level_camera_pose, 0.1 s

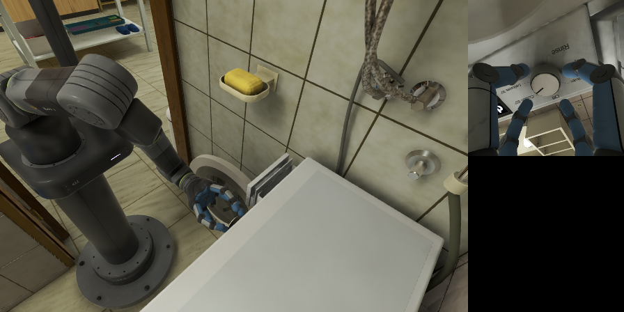R 9 584 335, 72 0 -69, 24 -94 24, 65, tips 0 -40 146, 40 0 146, 0 41 147, -40 0 146. Camera 1362, 2 72 69, 100 -3 0
R502646334572500431524406524065t500500500i500500500m500500500r500500500

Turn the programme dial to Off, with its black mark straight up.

R503646333572500431524406525065t500499500i501500500
